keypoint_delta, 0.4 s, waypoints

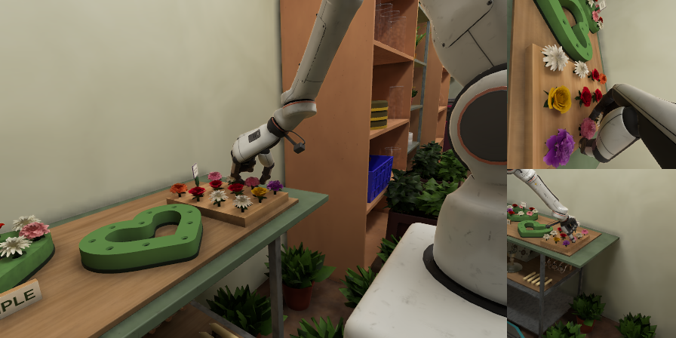R -20 246 860, -3 86 52, -100 0 -5, 26, tips 21 32 176, 22 98 178, 9 61 102, -14 57 91, -30 56 82. Base. Camera 318, -1 24 97, 100 6 0

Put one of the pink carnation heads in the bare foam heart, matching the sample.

R496454495479500500516500501t501515497i501487497m500500493r500501494l501502495 B500500500
